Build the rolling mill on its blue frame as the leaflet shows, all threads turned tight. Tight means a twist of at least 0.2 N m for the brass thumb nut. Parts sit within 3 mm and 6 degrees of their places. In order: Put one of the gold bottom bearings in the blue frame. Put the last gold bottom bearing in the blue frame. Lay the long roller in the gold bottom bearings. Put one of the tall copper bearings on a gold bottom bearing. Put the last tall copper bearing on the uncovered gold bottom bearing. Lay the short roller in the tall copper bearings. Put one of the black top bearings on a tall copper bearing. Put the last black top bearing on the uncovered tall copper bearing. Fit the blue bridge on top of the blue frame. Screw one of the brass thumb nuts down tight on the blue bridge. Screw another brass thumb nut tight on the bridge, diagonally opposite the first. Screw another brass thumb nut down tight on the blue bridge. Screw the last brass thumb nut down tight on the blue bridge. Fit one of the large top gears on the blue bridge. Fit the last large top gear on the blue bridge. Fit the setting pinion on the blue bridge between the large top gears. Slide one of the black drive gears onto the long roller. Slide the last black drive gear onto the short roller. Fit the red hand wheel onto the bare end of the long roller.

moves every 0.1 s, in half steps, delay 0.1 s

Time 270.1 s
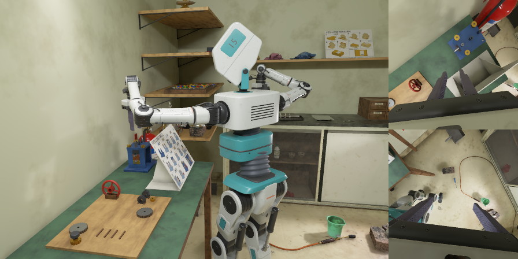C514 R612583717500600500581500558128e675549692 L420590621498599512561492579039e445560548

L559494394500490496500
L559500392500488496500
L557502390498488496500
L557502392498490496500
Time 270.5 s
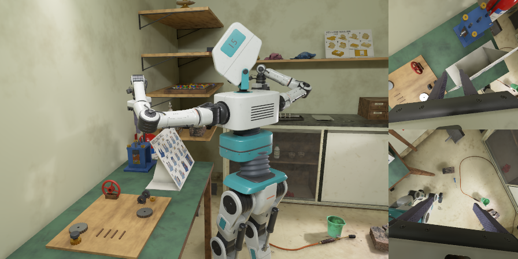C514 R612583717500600500581500558128e675549692 L433589597498599512554491583039e457560525

L557508392500488494500
L555516392500488494500e615482405
L549534398498488496500e637458411
L539550404496488498503e639458431
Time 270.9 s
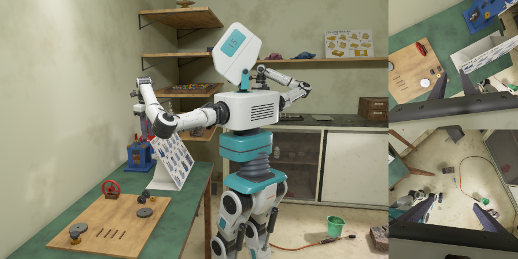C514 R612583717500600500581500558128e675549692 L443591576499599513548489587039e474560509

L527574418494486498500e614480455
L513594434492486498500e578498475
L502606450492488498500e550502486
L494612462492488500500e526504494
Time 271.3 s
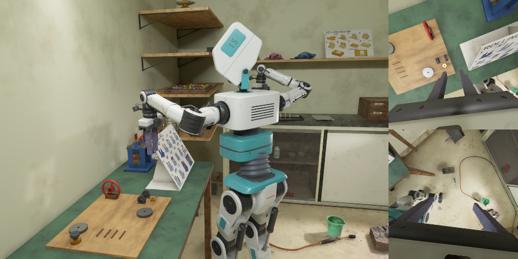C514 R613583717500600500581500558128e675549692 L450610557499600508537493593039e502555497

L490614470490488500500e502508498
L490614474490490500500e490506500
L492604480494492500500e486504502
L496590486496494500500e482506504
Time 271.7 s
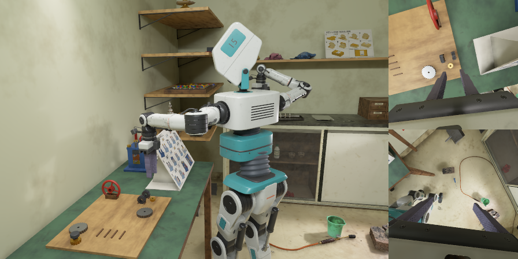C514 R612583717500600500581500558128e675549692 L448633551500600502530498595042e501556497

L496568492e482504504
L498548496e486504504
L500528500e492504502
L502514500e496506502
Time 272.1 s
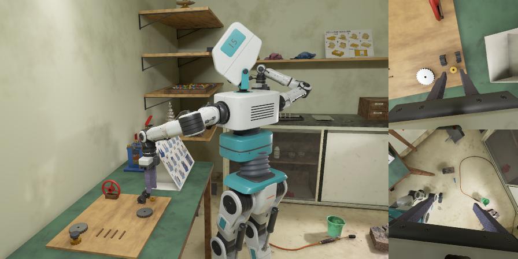C514 R612583717500600500581500558128e675549692 L447649549500600500528500596042e497557498

L500506500
hold
hold
hold
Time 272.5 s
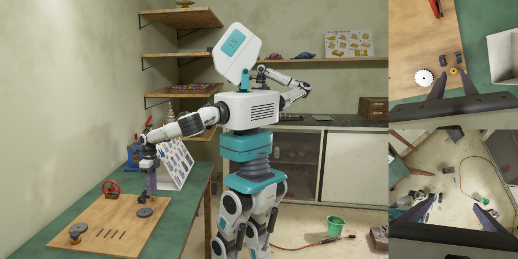C514 R612583717500600500581500558128e675549692 L447651549500600500528500596042e497557498

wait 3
L502520502
L502540502
L500544500
L500538500
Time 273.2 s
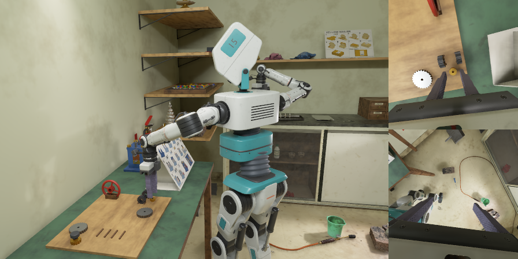C514 R612583717500600500581500558128e675549692 L448656549500600500528500596042e494558499

L500522500
hold
hold
L500498500500498500460
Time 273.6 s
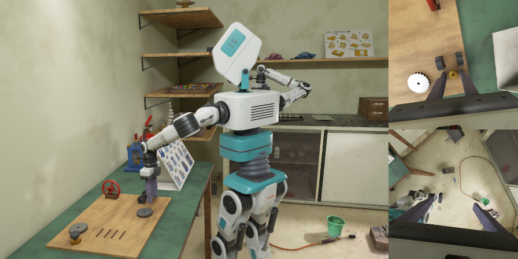C514 R612583717500600500581500558128e675549692 L448660549500600500528500596042e493558500

L500500500500498500460
L500500500500500500460
hold
L500500500500500500470
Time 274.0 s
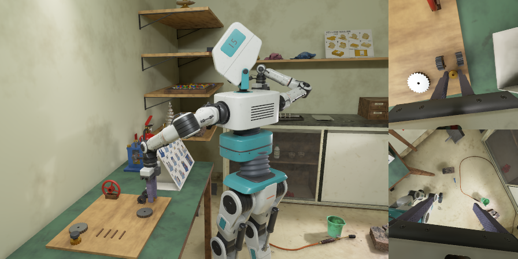C514 R612583717500600500581500558128e675549692 L447660549500600500527500596024e493558500

hold
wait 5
L500478500e512502496
L500452500e518498496
L500422502e528490492
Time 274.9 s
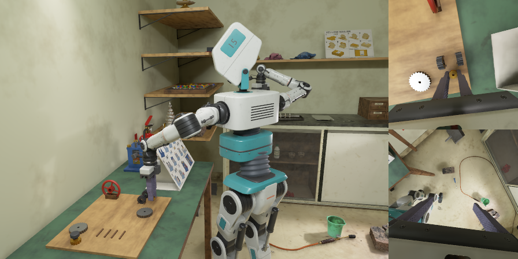C514 R612583717500600500581500558128e675549692 L447655549500600500527500596024e495558499

L498400504e526486494
L488396514500496498500e504490500
L472404526500488498500e472494510
L450420544500476498500e436504521
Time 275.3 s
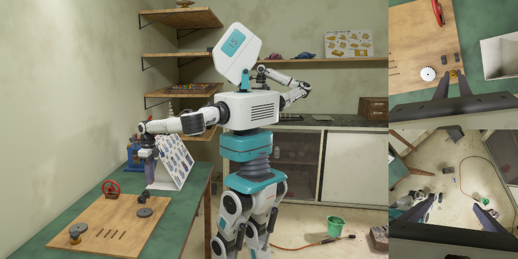C514 R613583717500600500581500558128e675549692 L444633552500600500523500597024e496556499

L434430559500466498500
L423436569500462500500
L423442571500462500500
L429446579502462500500
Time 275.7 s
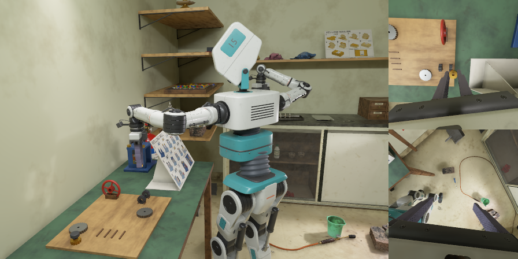C514 R612583717500600500581500558128e675549692 L429619566501600501496499600024e476557508

L435450587502460502500e409522571
L447458598500458502500
L457468608500456502500
L475482616500458500500
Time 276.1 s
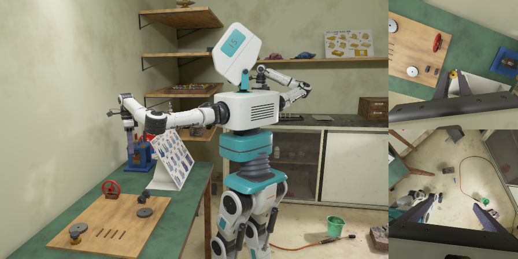C514 R612583717500600500581500558128e675549692 L417609588501600502464499593024e456561526

L489492618500460500500
L501500620500460502500
L509506620500460502500
L511508618500462500500
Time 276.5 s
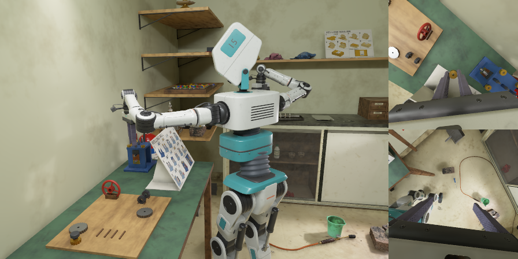C514 R612583717500600500581500558128e675549692 L416609614501600501438500578024e445564548

L513510618500462500500
L515510620500462500500
L515510620502464500500
L513510618502464502500e499498604
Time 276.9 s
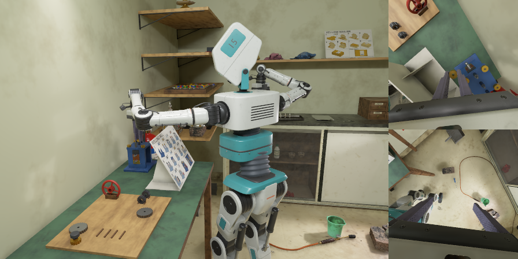C514 R612583717500600500581500558128e675549692 L419611641501600501418501557024e441566572

L513510618502462502500e507492606
L513508620502462500500
L513510616500464500500
L513514602500468502500
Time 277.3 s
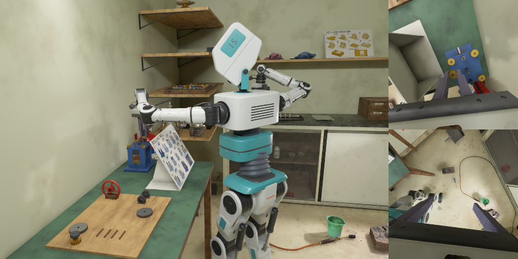C514 R612583717500600500581500558128e675549692 L422613667502600501405501532024e445564598

L513520582498474504500
L508526548498484502500
L502530522500492502500
L500526506
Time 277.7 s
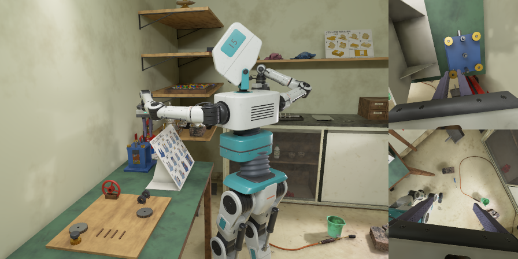C514 R613583717500600500581500558128e675549692 L424619679500600499402500518024e451565610

L500516500
hold
hold
L500500500
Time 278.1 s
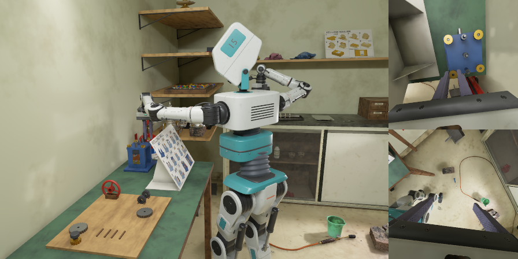C514 R612583717500600500581500558128e675549692 L424621679500600500402500518024e450566610

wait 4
L500506500
L498512498
L498514498
L500512500
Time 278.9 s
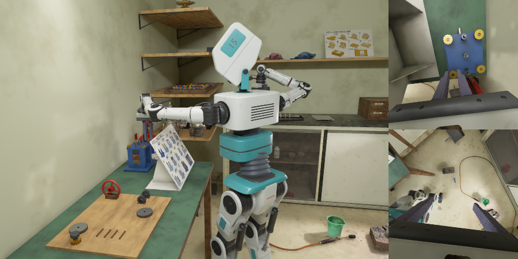C514 R612583717500600500581500558128e675549692 L424623679500600499402500518024e450566610

L500512500
L500512500
L500508500
hold
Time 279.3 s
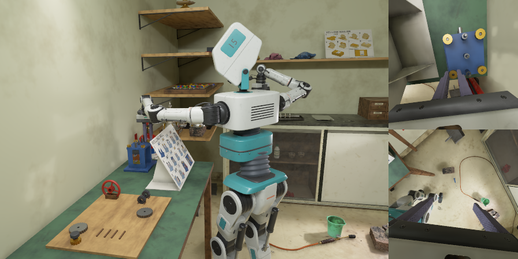C514 R613583717500600500581500558128e675549692 L424625679500600500402500518024e450568609

hold
L500504500502502498500
L500504500502506498500
L500504500500520500500
L500504500500538500500
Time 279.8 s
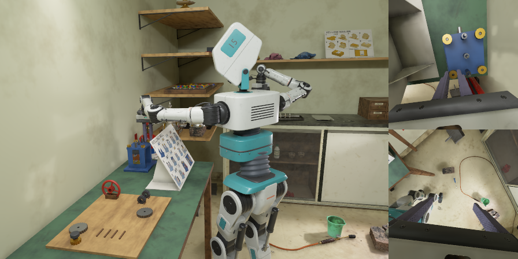C514 R613583717500600500581500558128e675549692 L424625679500600500402500522024e450568609

L500504500500562500500
L500504500500586500500
L500504500500598500500
L500504500500602500500
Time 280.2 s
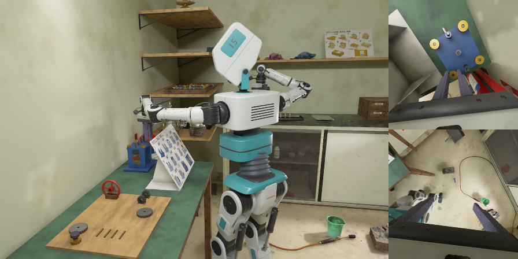C514 R613583717500600500581500558128e675549692 L424625679500600500421500561024e450567609

L500504500500604500500
L500504500500604498500
L500504500500604498500
L500504500500604500500
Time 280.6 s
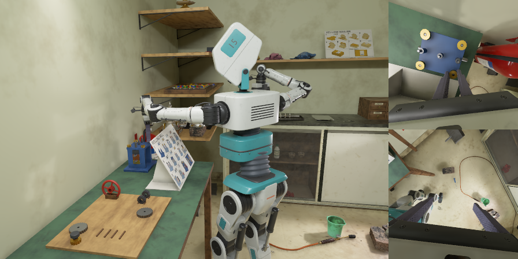C514 R613583717500600500581500558128e675549692 L424625679500600500486500599024e450566609

L500504500500604500500
L500504500500604498500
L500504500500604498500
L500504500502604498500
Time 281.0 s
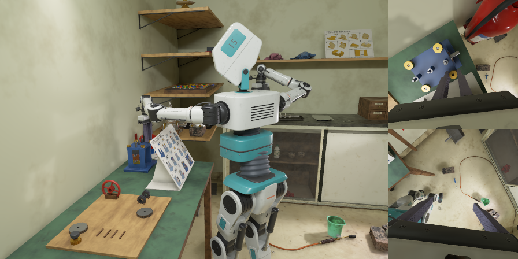C514 R613583717500600500581500558128e675549692 L424625679500600500567500574024e450566609

L500504500502604498500
L500504500500604498500
L500504500500604498500
L500504500500604498500
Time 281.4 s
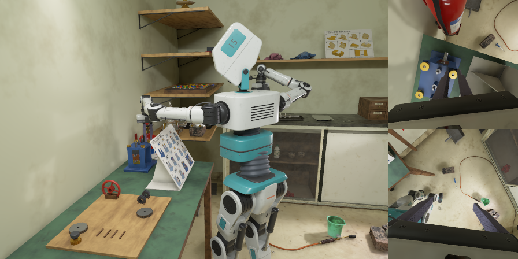C514 R613583717500600500581500558128e675549692 L424625679500600500600500505024e450565609

L500504500500606498500
L500504500500606498500
L500504500500604498500
L500504500500604498500
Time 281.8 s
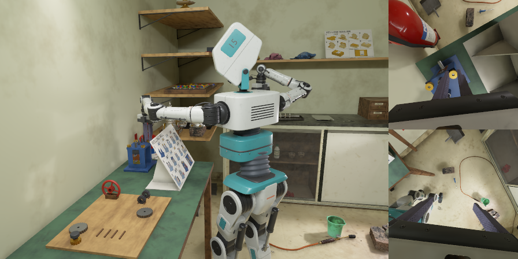C514 R613583717500600500581500558128e675549692 L424625679500600500574500432024e450565608

L500504500500604498500
L500504500500604500500
L500504500500604500500
L500504500500604498500
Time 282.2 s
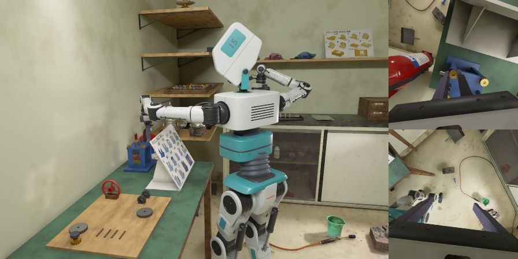C514 R613583717500600500581500558128e675549692 L424625679500600500514500401024e450564608

L500504500500604500500
L500504500500604500500
L500504500500592500500
L500504500500574500500
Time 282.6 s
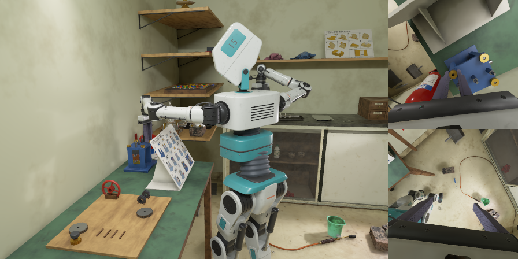C514 R613583717500600500581500558128e675549692 L424625679500600500434500425024e449564608

L500506500500550498512
L500504500500528500500
hold
L500504500500498498500
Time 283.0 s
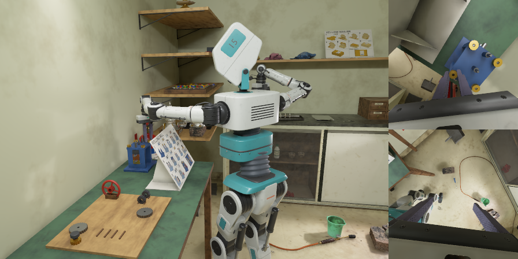C514 R613583717500600500581500558128e675549692 L424625679500600500414500449034e450564608

L500500500500482498500
L502498502500462500500
L502500502500438502500
L500500500500412500500
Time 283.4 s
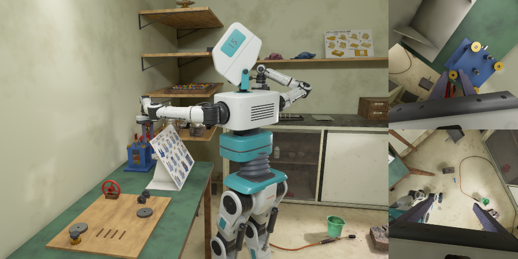C514 R612583717500600500581500558128e675549692 L424625679501600500422500437036e450564609

L498500500500396500500
L500500500500392500500
L502500500500390500500
L500500498498390500500
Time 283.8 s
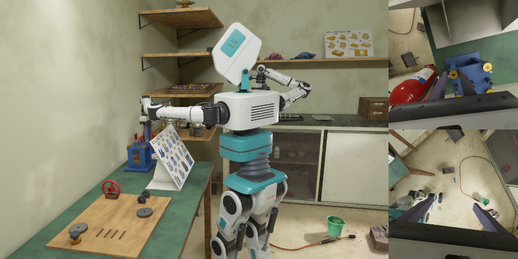C514 R612583717500600500581500558128e675549692 L424625679500600500495500400036e450565608

L500498500498392500500
L500498502500392500500
L500500500500390500500
L498500498500390500500
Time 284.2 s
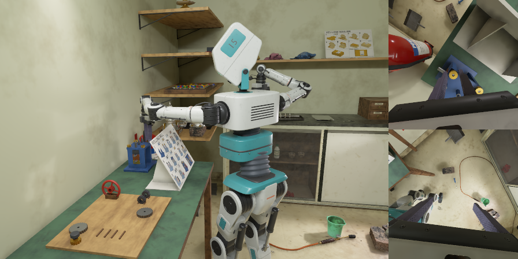C514 R612583717500600500581500558128e675549692 L424625679501600500571499429036e450565609

L498500500500390502500
L500500500500390502500
L502500500500392500500
L500500500500392500500
